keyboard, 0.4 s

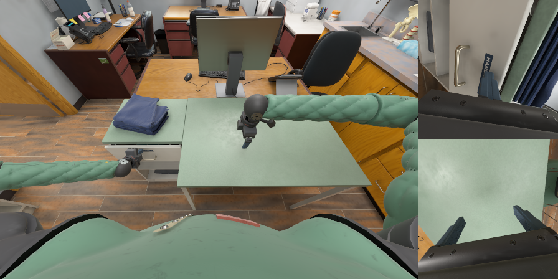R 166 542 408, 0 99 14, 1 14 -99, 108. L -435 770 452, 0 58 81, 0 -81 58, 0. Base. Head 0 54. Camera 1515, 0 82 58, 100 0 0

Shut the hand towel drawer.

L> w9
